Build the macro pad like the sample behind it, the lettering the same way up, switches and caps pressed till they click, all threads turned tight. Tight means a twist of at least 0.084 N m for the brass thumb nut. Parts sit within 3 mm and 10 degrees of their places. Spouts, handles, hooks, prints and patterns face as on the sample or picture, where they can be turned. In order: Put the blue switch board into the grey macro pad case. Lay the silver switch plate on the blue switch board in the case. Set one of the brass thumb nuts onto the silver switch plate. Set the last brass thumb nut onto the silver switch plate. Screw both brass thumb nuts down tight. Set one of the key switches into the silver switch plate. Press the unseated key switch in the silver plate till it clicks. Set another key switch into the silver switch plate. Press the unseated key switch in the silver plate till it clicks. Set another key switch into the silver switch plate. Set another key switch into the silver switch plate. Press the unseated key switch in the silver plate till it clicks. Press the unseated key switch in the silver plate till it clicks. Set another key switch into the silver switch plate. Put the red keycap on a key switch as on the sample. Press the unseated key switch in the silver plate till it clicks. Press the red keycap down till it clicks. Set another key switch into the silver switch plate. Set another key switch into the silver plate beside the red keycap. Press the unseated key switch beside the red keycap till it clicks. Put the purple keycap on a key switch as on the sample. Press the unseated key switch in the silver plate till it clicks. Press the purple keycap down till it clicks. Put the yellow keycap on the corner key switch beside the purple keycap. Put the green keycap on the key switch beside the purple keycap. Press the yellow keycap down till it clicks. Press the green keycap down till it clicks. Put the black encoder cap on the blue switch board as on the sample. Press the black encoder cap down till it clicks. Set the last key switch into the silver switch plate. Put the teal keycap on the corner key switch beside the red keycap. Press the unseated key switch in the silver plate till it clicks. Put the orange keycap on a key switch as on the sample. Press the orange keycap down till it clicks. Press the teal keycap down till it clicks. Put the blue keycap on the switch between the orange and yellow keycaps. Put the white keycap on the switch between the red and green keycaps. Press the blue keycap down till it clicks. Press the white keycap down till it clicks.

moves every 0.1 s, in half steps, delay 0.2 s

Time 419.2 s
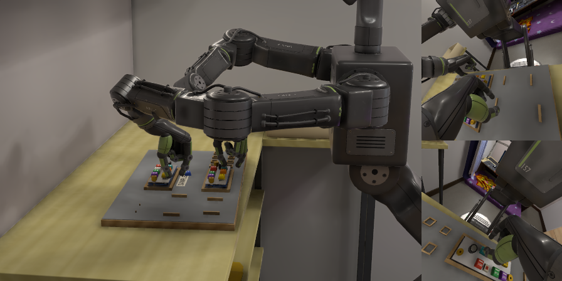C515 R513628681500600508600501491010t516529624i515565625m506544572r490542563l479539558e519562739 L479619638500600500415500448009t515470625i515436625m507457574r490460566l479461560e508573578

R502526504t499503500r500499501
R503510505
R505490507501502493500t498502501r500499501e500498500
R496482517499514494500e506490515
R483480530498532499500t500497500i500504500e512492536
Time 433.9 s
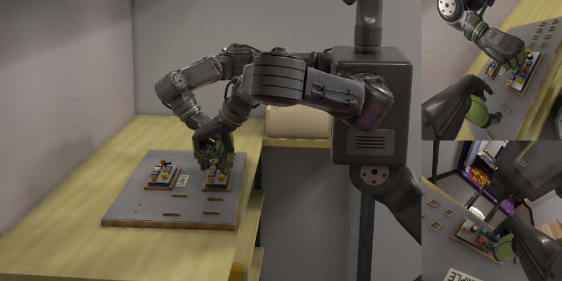C515 R502629677500600496599499486002t515534625i516559625m507544565r490542558l478541552e518573739 L501618641499600499582500443030t515484624i515422625m506456574r490460566l478461559e530551553

R502504501t501505499i501496499
Rt500501500i500500501e498498496
Rt500498500i500503500
Rt500497500i499505500
hold
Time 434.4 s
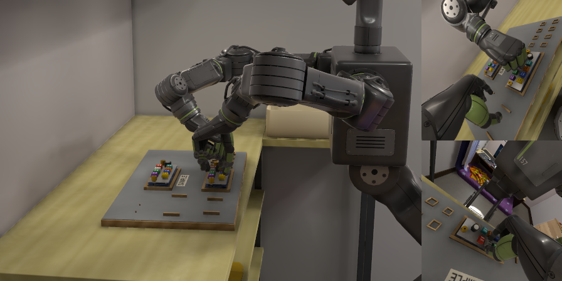C515 R502630677500600496599499485003t514533625i516559625m507544565r490542558l478541552e518573739 L501618641499600499582500443030t515484624i515422625m506456574r490460566l478461559e530551553

Rt500498500
Ri499506501
Ri499507501
Ri499507501
Ri499507501
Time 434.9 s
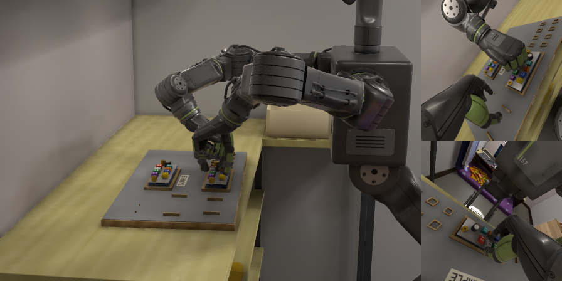C515 R502630677500600496599499485007t514530625i516559625m507544565r490542558l478541552e518573739 L501619641499600499582500443030t515484624i515422625m506456574r490460566l478461559e530551553

Ri499508501
Ri499508502
R504492501i498509502
R504484501
R498482499510500498500i498509502
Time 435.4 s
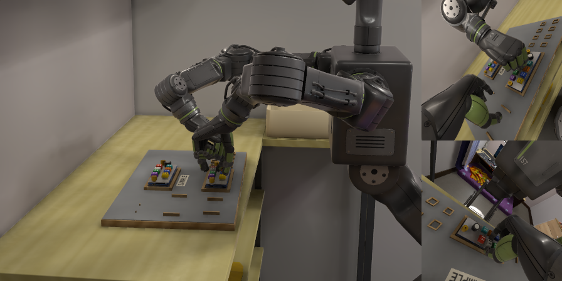C515 R502630677500600496599499485008t514530625i516561624m507544565r490542558l478541552e518573739 L501619641499600499582500443030t515484624i515422625m506456574r490460566l478461559e530551553

R484484497527500496500
R478494495529500496500
R484506497518500497500i501496499m500500502r500500502l500500502
R496518502508500499500i501494499r500499504e497506479
R502524504i501493499m500498504l501499505e499504492
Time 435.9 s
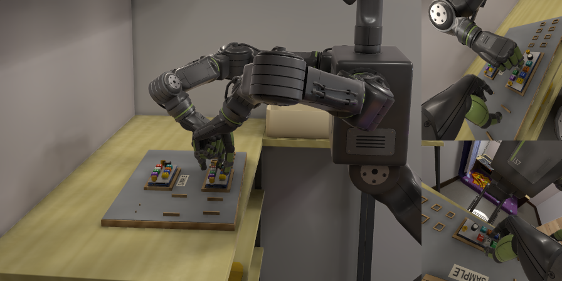C515 R499627677503599510599499485013t514530625i514571627m507544565r490542558l478541552e516570730 L501618641499600499582500443030t515484624i515422625m506456574r490460566l478461559e530551553

R501526506i501493499m500498504r500500503l501498503
R498526506i501493499r500500502l501499503
Rt501500499i501493499m500500502r500500502
R491524508m500501501
R491514508i501493500m500501501
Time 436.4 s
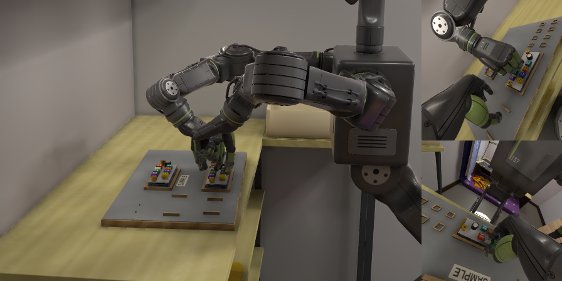C515 R499629676505599514599497485010t514530625i515566625m507542570r490541562l479539557e516571727 L502618641499600499582500443030t515484624i515422625m506456574r490460566l478461559e529551554

R492494506i501492499m500501501
R495482512499508504500
R502480520499522504500i501492498m500501501
R508482528497538503500t500489500i500508500m499501502r500499501l500500501
R515484538496558502500t500486500i499517501e521486588
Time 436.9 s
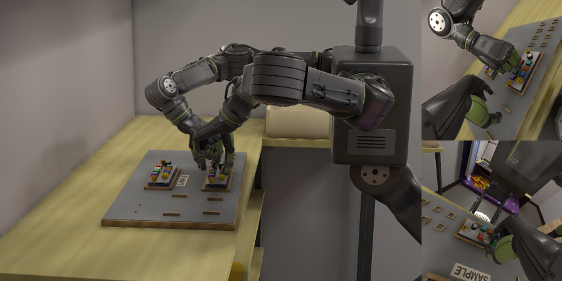C515 R498627677505599514599498483008t515530624i515563625m507543571r490541564l479539558e516570728 L501619641500600499582500443030t515484624i515422625m506456574r490460566l478461559e530551554

R517484545495572503500i499517501m500500502r500500502l500500501
R517486551496580505500
R518486554496584505500m500500501r500500501e563488621
R519488555496586505500e577484617
R519488555496586505500e585484605
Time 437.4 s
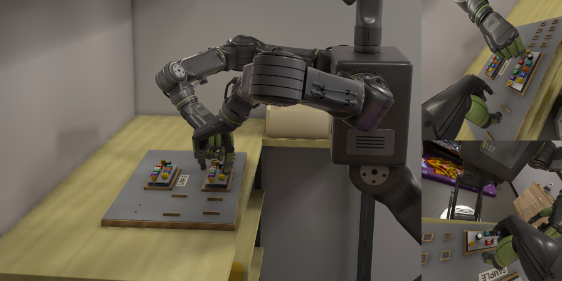C515 R501624687507599509574501433029t515516624i515577626m506543573r490540565l479539559e524567754 L501618641499600499582500443030t515484624i515422625m506456574r490460566l478461559e530551553

R518488554496586505500e594486597
R519490552498586506500e597482581
R519490552501586506500
R518490547501580506500
R516490540502570504500
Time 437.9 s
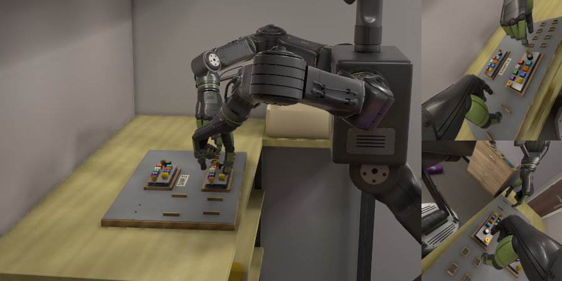C515 R506622702505600501501501400030t515516624i515578626m506544574r490540566l479539559e548562782 L501618641499600499582500443030t515484624i515422625m506456574r490460566l478461559e530551553

R513494532500554503500
R507496519502536501500
R504498511500522500500
R503500505500510500500
hold
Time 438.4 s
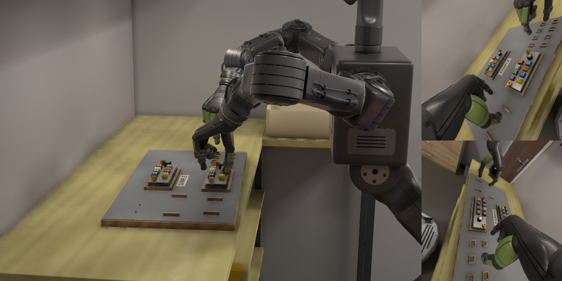C515 R509620712501600501445501416030t515516624i515578626m506544574r490540566l479539559e566560791 L501618642499600499582500443030t515484624i515422625m506456574r490460566l478461559e530551553

hold
hold
hold
R501500498
hold
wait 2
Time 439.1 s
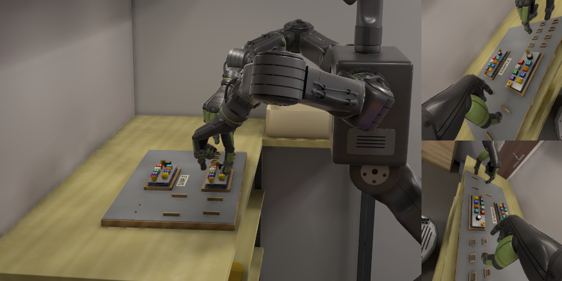C515 R509620712501600501442502419030t515516624i515578626m506544574r490540566l479539559e567560792 L501618641499600499582500443030t515484624i515422625m506456574r490460566l478461559e530551553

Re501506498 L502502517500496500500t500489500i500510500
L500506537500492500500t500487500i500512500
L499510557500486500500t500488500i500512500
R501496498500502500500 L498508574500482500500t500498499i500503499m500500499
L500510584500478500500t501494498i501507498m500500497r500499498l501499498e434482614
R503498500500500500500 L499508588500476503500t500501500i500502500m500501500r500500501l501500500e441484623
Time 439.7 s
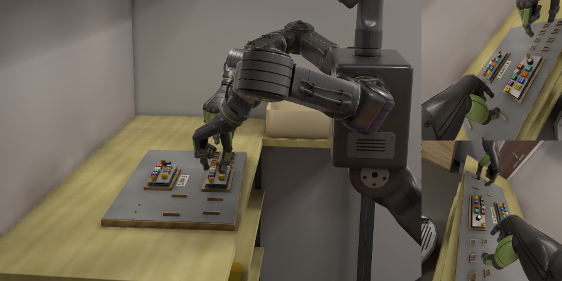C515 R509620712501600501442502419030t515516624i515578626m506544574r490540566l479539559e567561792 L501620649499600499586500448013t515472624i515433625m506456574r490460566l478461559e522550562

L500506584500478503500t500496500i500505500m500500499r500500499l501500500e455492616
L501508574500482500500t500496500i500504500m500500497r500500497l500500498e468502601
L500508552502486501500t500499501i500500501m500500501r500500501l500500501e481504573
R500498497 L501508530502490501500t500499500i500501500m500500502r500500501l500500501
L501506511t500502501i500497501r500500502
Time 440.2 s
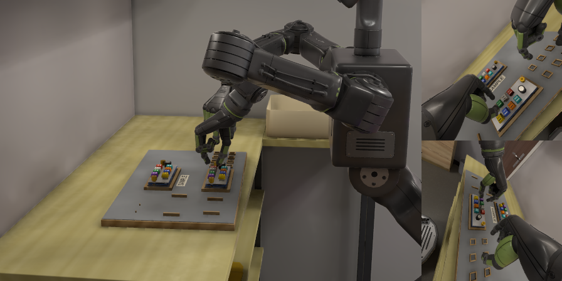C515 R509620713502600501441502419030t515516624i515578626m506544574r490540566l479539559e567561792 L500623672499600499594501466005t515468624i516440625m507456572r490460564l479461558e508548593

L502504501r500500501l500500501
R503498497 L500504497
L501504498
hold
hold
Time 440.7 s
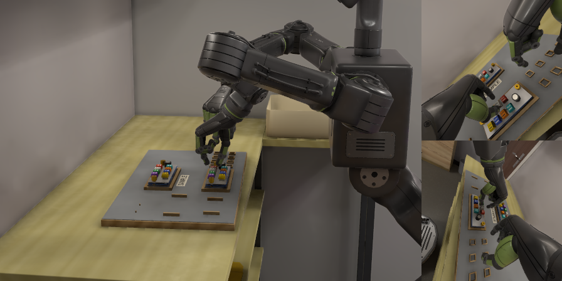C515 R509620712502600501441502419030t515516624i515578626m506544574r490540566l479539559e567561792 L500625676498600499596501470007t515469625i516437626m507456574r490460566l479461559e507549599

hold
hold
L501498496
L501498493
hold
hold
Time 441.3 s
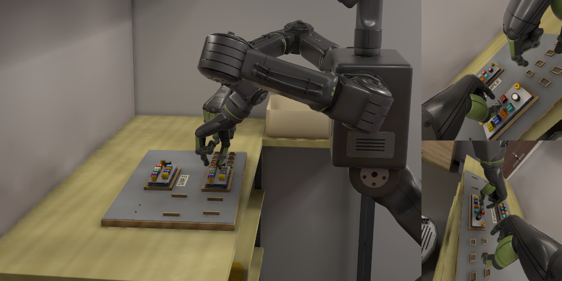C515 R509620713502600501441502419030t515516624i515578626m506544574r490540566l479539559e567561792 L500625676498600499595501470008t515469625i516437626m507456574r490460566l479461560e507549599

hold
L501506498
L501512498
L501512498
L501508498t500494500i500506500
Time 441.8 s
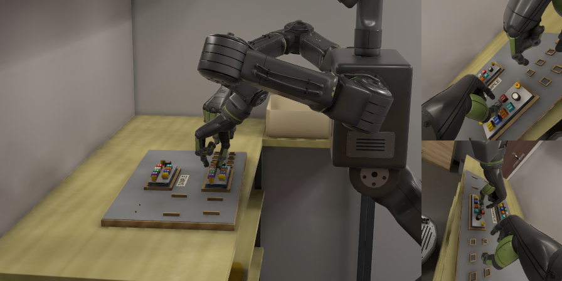C515 R509620713502600501441502419030t515516624i515578626m506544574r490540566l479539559e567561792 L500626675498600499595501470008t515469625i516437626m507456574r490460566l479461560e506550599

hold
Lt500499500i501507500
L503500497t500498499i501503499
Lt500493498i501507498m500500499r500500499l500500499
Li501507497m500500497r500500497l501500497
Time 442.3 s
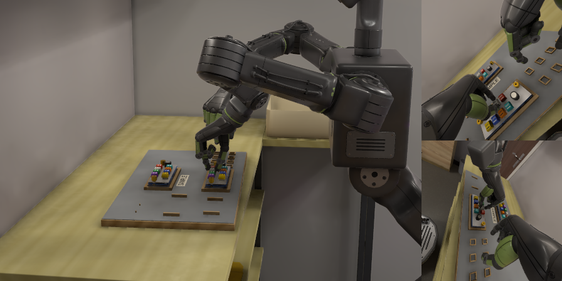C515 R509620713501600501441502419030t515516624i515578626m506544574r490540566l479539559e567561792 L500628676498600499595501470003t515466625i516442627m507456574r490460566l479461560e506551600

L503500497498498499500
L503500497498488499500m500500497r500500497l501500497
L503498497500478500500m500500497r500500497l500500498
L503498497502474501500
L501500498500474500500t501494498m500500497r500499498l500499498e498496527
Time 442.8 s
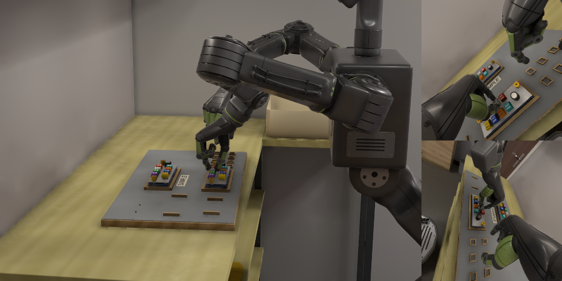C515 R509620713502600501441502419030t515516624i515578626m506544574r490540566l479539559e567561792 L500628675499600499597501476001t515465625i516442626m507456570r490460563l479461556e506551601

L501500498500484500500
hold
Lm500500499r500499499
L503498497500500500500
hold
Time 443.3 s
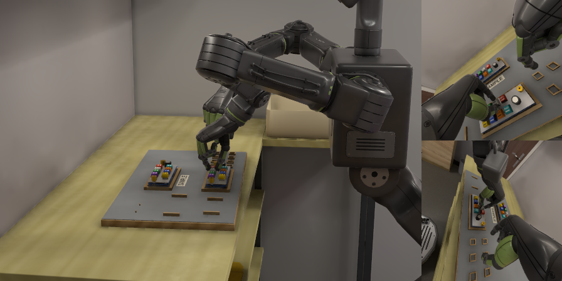C515 R509620713502600501441502419030t515516624i515578626m506544574r490540566l479539559e567561792 L500628675499600499600501491001t515465624i516442626m507456567r490459560l479460554e505551605

Lt501495499i501505499
L501500498t500499500i500502500
Lt500501500i500499500
L500498497t500503500i500497500
L498496499t500505500i500496499
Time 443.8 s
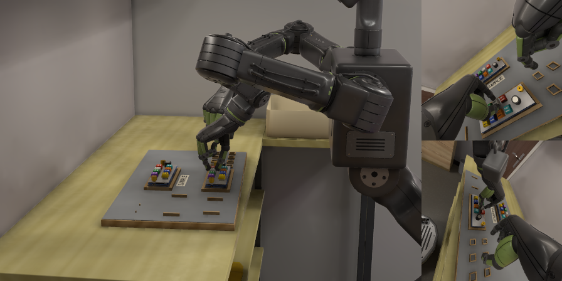C515 R509620713502600501441502419030t515516624i515578626m506544574r490540566l479539559e567561792 L500628675499600499600501491002t515466624i516441626m507456567r490459560l479460554e505551606

L498490499
L500486497503500500500
L494486498508500499500t500501500i499498500m500500501r500500501l500500501
L485486496514500499500m500500502r500501503l500500502
L483490496511500499500m500499504r500501505l500500503
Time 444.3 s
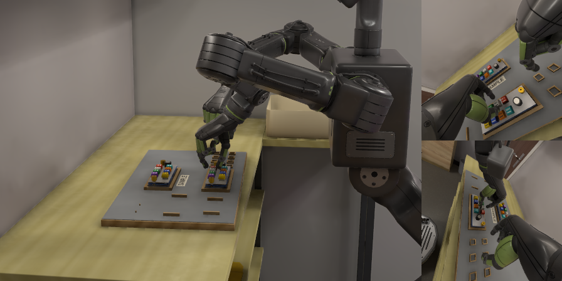C515 R509620713502600501441502419030t515516624i515578626m506544574r490540566l479539559e567561792 L499626675499600500600501491009t515470624i516437625m507456567r490459560l479460554e506550605

L483494496l500500503
L490496499m499500502
Lm499500502r500500502l500500502
hold
Lm500500502
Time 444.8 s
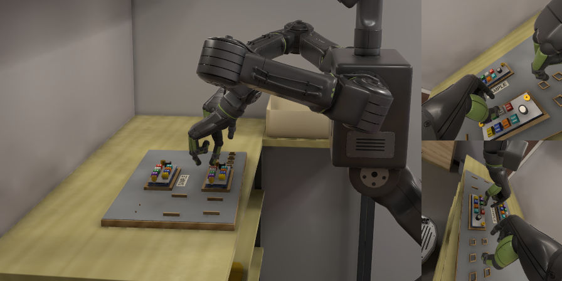C515 R509620713502600501441502419030t515516624i515578626m506544574r490540566l479539559e567561792 L495624675500600506600501491010t515470624i515436625m506455571r490460565l478460558e506551599

L501498496502500501500l501501501
L501502498m500500502
L502506501
L502512501m500501501
L501516498m500501501
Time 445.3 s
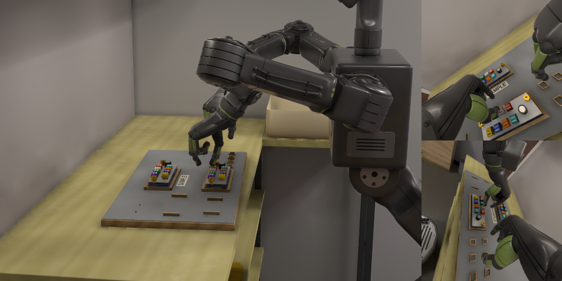C515 R509620712502600501441502419030t515516624i515578626m506544574r490540566l479539559e567561792 L495625676499600507600501491010t515470624i515436625m506456573r490460566l479461559e506551599

L503522497
L503528497
L501530496e495514506
L498530496e495512506
L498530496500498500500e495512506
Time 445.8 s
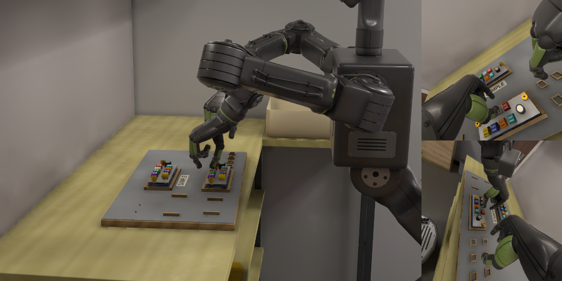C515 R510620712501600501441502419030t515516624i515578626m506544574r490540566l479539559e567561792 L496627676499600508600502491008t514469623i515436625m506457574r490460566l479461559e505553600

L499526494
L499508494t502502502
L498490493497502500500
L501480483499508502500
L507474464497516503500t500507500i500494500
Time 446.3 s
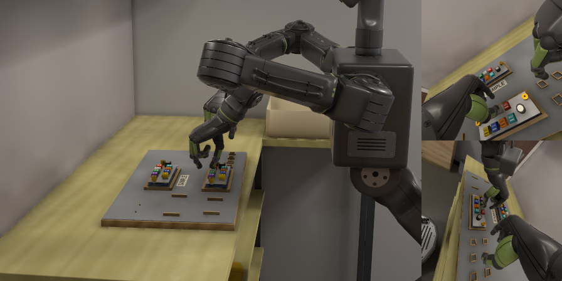C515 R509621713502600501441502419030t515516624i515578626m506544574r490540566l479539559e567561792 L496626676500600508600500491008t516469624i515436625m506457574r490460566l479461559e505553599

L512476439497524503500t500513499i500486500
L514480423496532502500t499512499e536488397
L516480412496536502500e552492382
L516482409496538502500e564502376
L515484413494538501500e572510386
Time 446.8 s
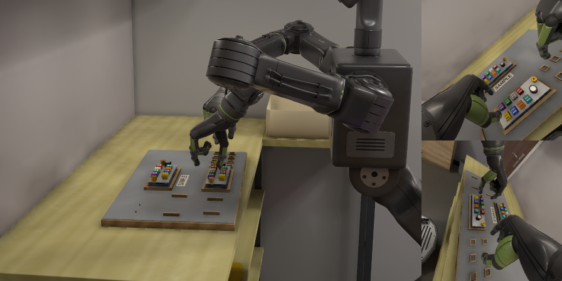C515 R509620712501600501441502419030t515516624i515578626m506544574r490540566l479539559e567561792 L498621662500600504595501470028t515483624i515423625m506457574r490460566l479461559e511549583

L513488425493532502500e570514404
L510490448496522502500e554514436
L506492468499514502500e536510460
L503496484499508502500
L502500494
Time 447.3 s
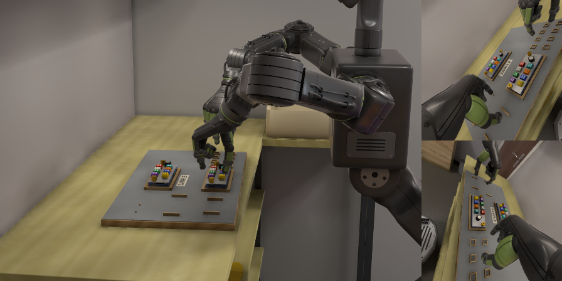C515 R509620712502600501441502419030t515516624i515578626m506544574r490540566l479539559e567561792 L501618642500600500583500445030t515484624i515422625m506457574r490460566l479461559e528552555

hold
hold
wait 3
L502500501
hold
hold
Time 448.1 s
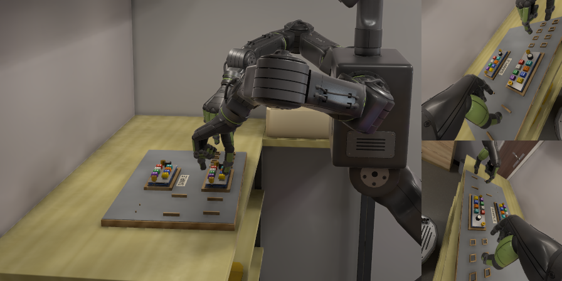C515 R509620712502600501441502419030t515516624i515578626m506544574r490540566l479539559e567561792 L501618641499600500582501443030t515484624i515422625m506457574r490460566l479461559e531553553

hold
hold
hold
hold
hold
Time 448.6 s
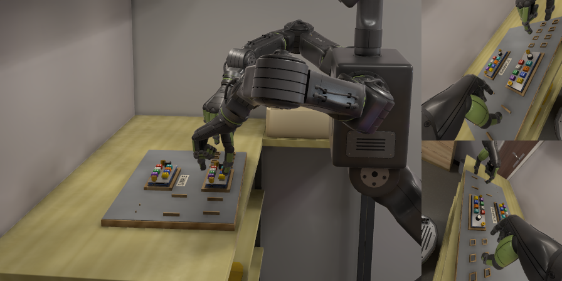C515 R509620712502600501441502419030t515516624i515578626m506544574r490540566l479539559e567561792 L501618641499600500582500443030t515484624i515422625m506457574r490460566l479461559e530553553

hold
hold
hold
hold
hold
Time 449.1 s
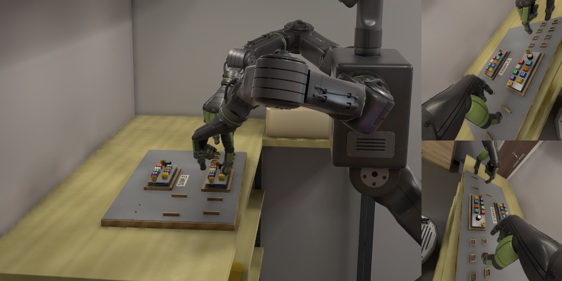C515 R509620712502600501441502419030t515516624i515578626m506544574r490540566l479539559e567561792 L501618641499600500582500443030t515484624i515422625m506457574r490460566l479461559e530553553

done
